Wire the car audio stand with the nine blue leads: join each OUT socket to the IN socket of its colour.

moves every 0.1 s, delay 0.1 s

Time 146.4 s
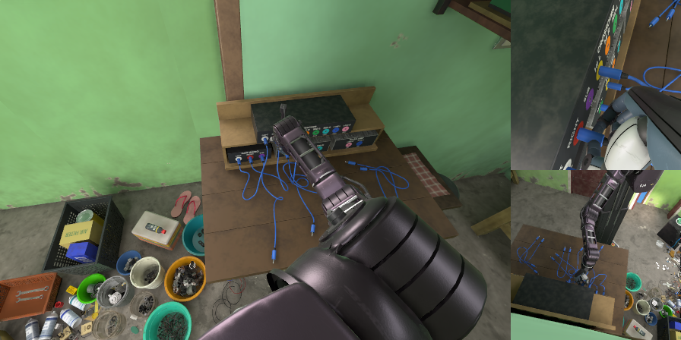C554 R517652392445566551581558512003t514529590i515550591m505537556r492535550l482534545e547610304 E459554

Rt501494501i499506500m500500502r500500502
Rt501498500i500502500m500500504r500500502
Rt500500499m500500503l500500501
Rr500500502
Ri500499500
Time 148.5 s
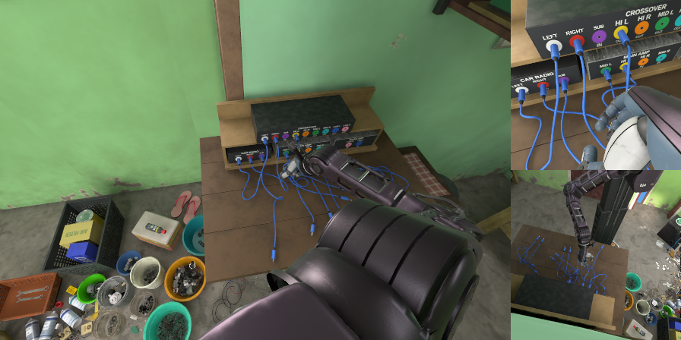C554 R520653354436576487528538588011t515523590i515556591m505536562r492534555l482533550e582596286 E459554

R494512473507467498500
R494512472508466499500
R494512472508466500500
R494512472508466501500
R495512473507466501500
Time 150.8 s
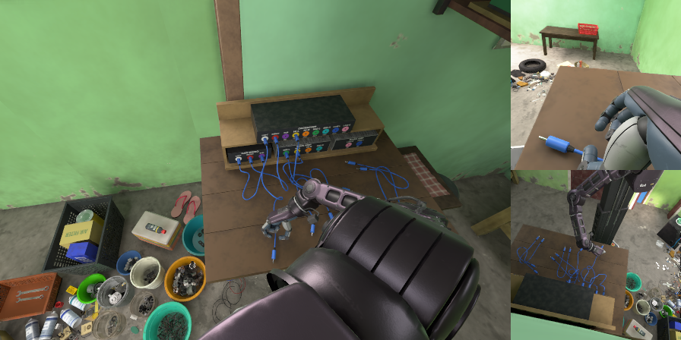C554 R514677312490583446402500518011t515523590i515556591m505536562r492534555l482533550e573603290 E459554

hold
hold
hold
R497502490501499500500
R496504480
R495506475500499500500
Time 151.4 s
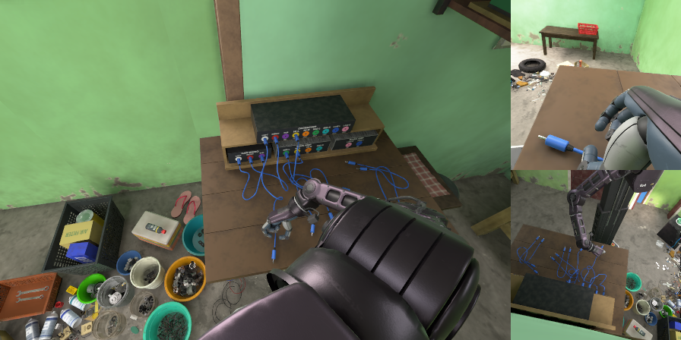C554 R513678310490584446402500517011t515523590i515556591m505536562r492534555l482533550e573603288 E459554

R496509477500499500500
R497513485
R498516493500499499500
R498514499
R499511500
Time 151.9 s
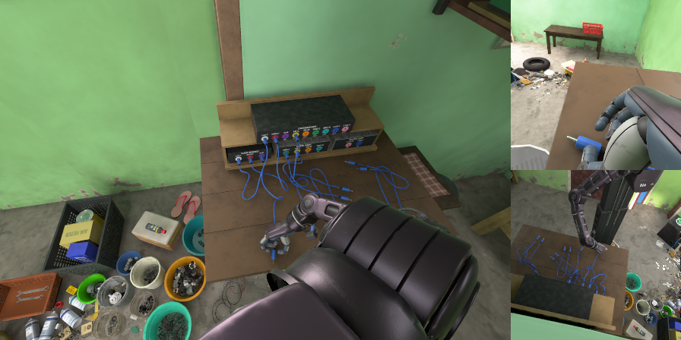C554 R512683302491584446401500516011t515523590i515556591m505536562r492534555l482533550e572606285 E459554

R499506500
hold
hold
hold
Rt500505500i500496500
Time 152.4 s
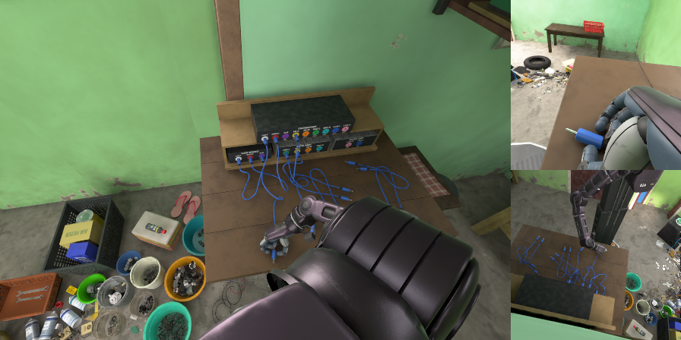C554 R512686302492584446401500516010t515523590i515556591m505536562r492534555l482533550e570608285 E459554

hold
Ri501496500
Ri501495500
Rt500496500
Ri500495500
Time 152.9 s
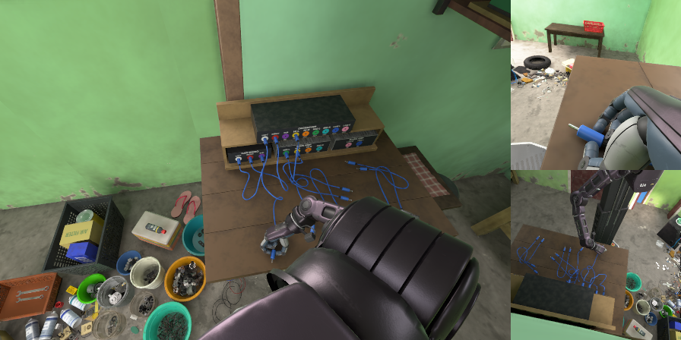C554 R512686302492584446401500516004t515527590i515550592m505536562r492534555l482533550e570608285 E459554

Rt500501499i500498499
Rt501509497i501494496m500500498r500500498l500500498
Rt501514494i502490493m500500497
Rt501514494i502489494r500500498l501500498
Rm500500497r500500498l501500498
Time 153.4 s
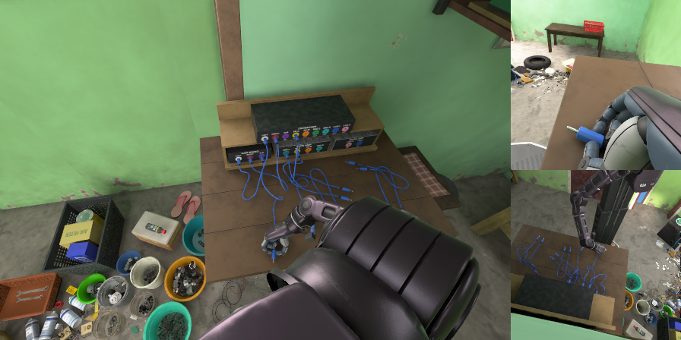C554 R512686302492584446401500516001t515528589i517547590m505536560r492534554l482533548e570608285 E459554

Ri500489494r500500498
Rt502513494i500488493m500500497r500500498l500500498
Ri501488493r500500498l500500498
hold
Rm500500498r500500498l500500498
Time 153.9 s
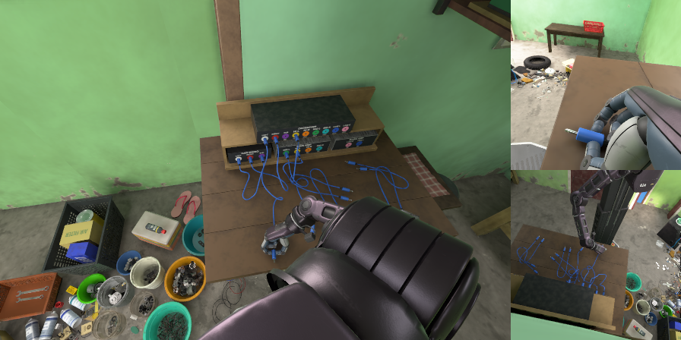C554 R512686302492584446401500516001t514528590i516547591m505537556r492534551l482533545e570608285 E459554

hold
Rm500500498r500500498l500501499
R500499500
R500492501500503500500
R500485503500507499500m500501499r500501499l500501499
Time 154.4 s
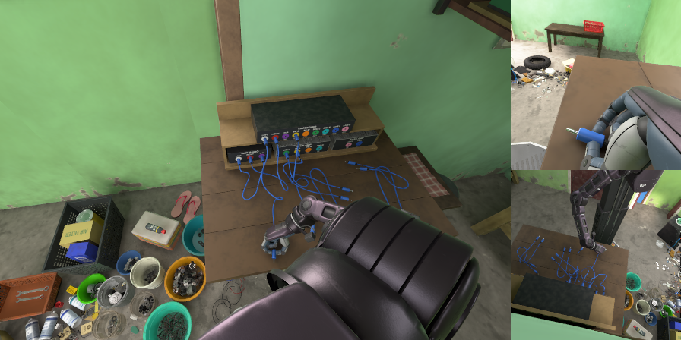C554 R512685303491584446401500517001t514528590i516547591m505536554r492534548l482534544e571607285 E459554

R501480507500515497500
R503480511499522495500
R504481514498528494500
R504484516497531494500r499501499
R504487517497533494500e518478501
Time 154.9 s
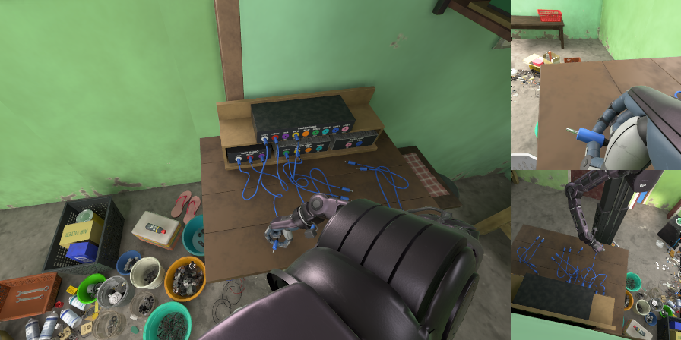C554 R514675309478584451416509553001t514528590i516547591m505537553r492535547l482535543e582598282 E459554

R504489517496534494500e515479504
R503490517495533495500e511487497
R502490516494534496500e505502479
R502491516494534496500e498517463
R504492516493534496500
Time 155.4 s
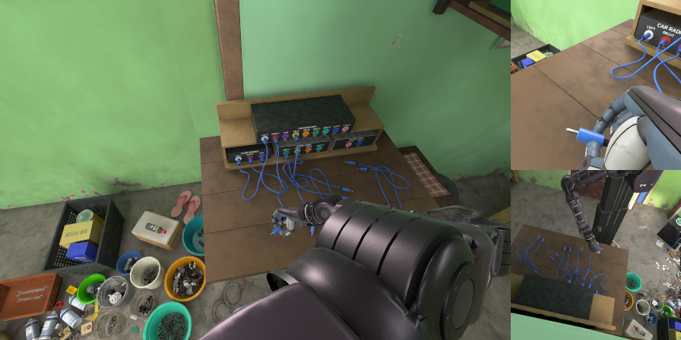C554 R515670318459583462460522589001t514528590i516547591m505537553r491535547l482535543e586595275 E459554

R505494517493534496500
R505494518492534497500
R504494519492534499500
R504493519492534500500
R503493519491533501500
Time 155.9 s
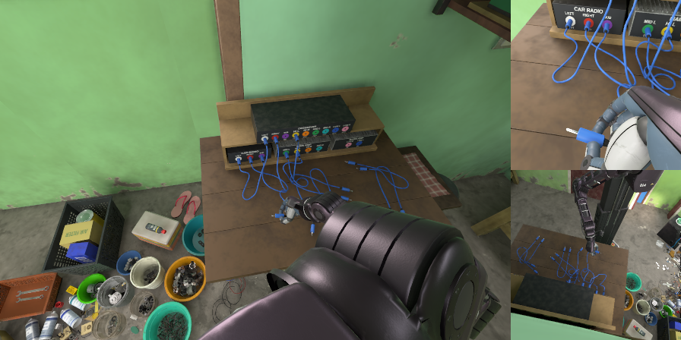C554 R518667327445580478512534593001t514528590i516547591m505537553r491535547l482535543e578606262 E459554

R503492520491532502500
R504492522491532503500
R505491524491532504500
R505491526490532506500e477514514
R505490528490531508500e489505523
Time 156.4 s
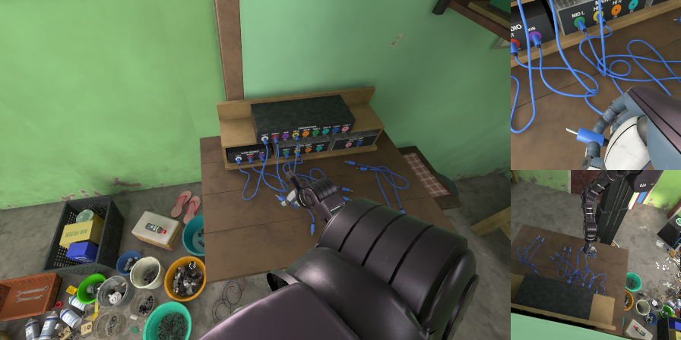C554 R521662340433574502559552562001t514528590i516547591m505537553r491535547l482535543e562618261 E459554

R506489531491530510500e503496531
R507487534491528512500e511490536
R508486538491525514500e514486540
R508485543492522515500e514481543
R507486547494520516500e511479543
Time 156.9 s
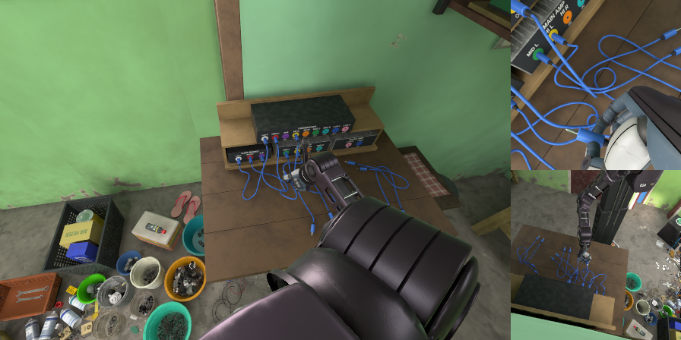C554 R524655359424560525565573521001t514528590i516547591m505537553r491535547l482535543e566613279 E459554

R506488549495518515500e499485539
R504491549497515513500e487492537
R500494545498511510500
R498498537500506506500
R497500527500503503500
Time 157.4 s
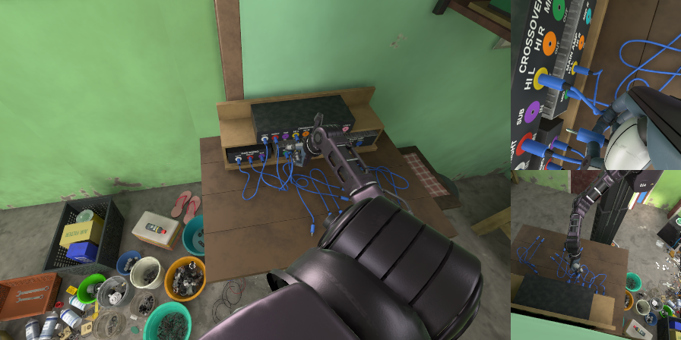C554 R526651383420545540551586503001t514528590i516547591m505537553r491535547l482535543e561608297 E459554

R498501514
hold
hold
hold
hold
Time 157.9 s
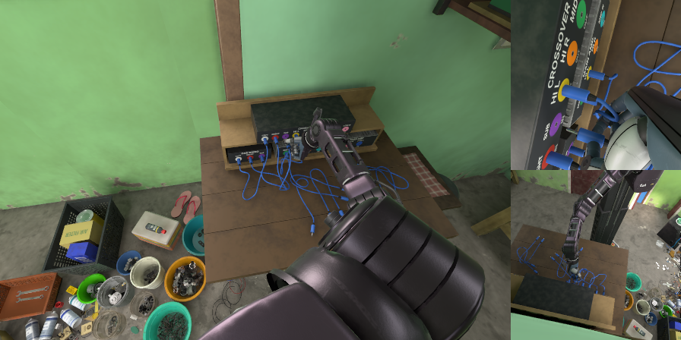C554 R526651387420545541550587503001t514528590i516547591m505537553r491535547l482535543e559607300 E459554

hold
R499499499
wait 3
R498502504
R497504508
R498503508
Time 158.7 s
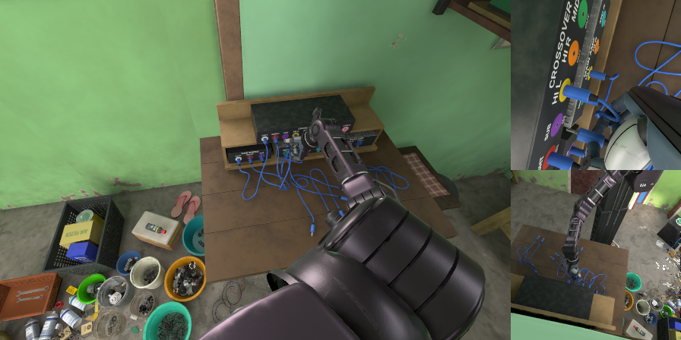C554 R526652388420545541550587503001t514528590i516547591m505537553r491535547l482535543e558607301 E459554

R498501506
R499499503
R499497501
R500496500
R499497500
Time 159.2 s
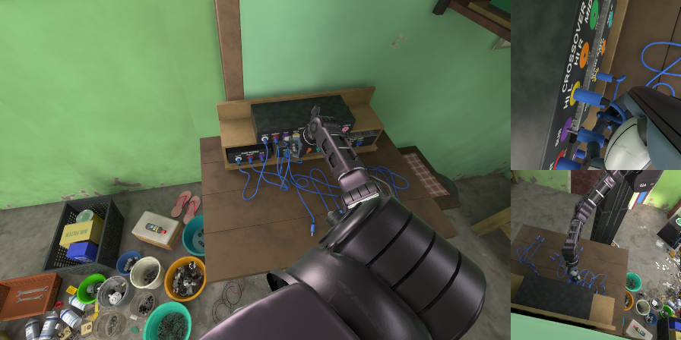C554 R525652390421545541550587503001t513528590i516547591m505537553r491535547l482535543e556606304 E459554

R499498501
R499499502
hold
hold
hold
R499499501503505500500t502512494i502489494r500501500
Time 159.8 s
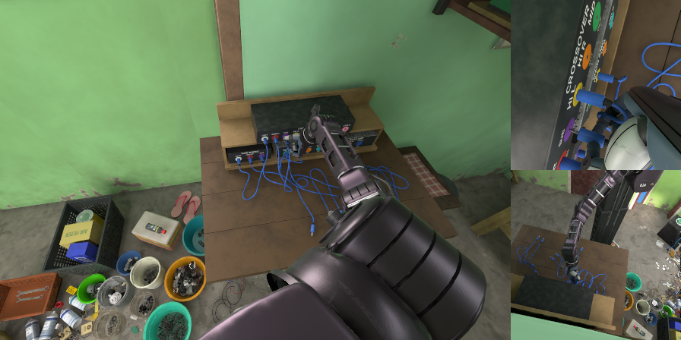C554 R525652391421545541550587503001t514529590i516547591m505537553r491535547l482535543e556606304 E459554

R499499501505510500500t502511495i502490495
R498499501506513500500t502510496
R498498502506513500500t503509496i501491495
R498498502507513500500
R498498502506512500500i501491495
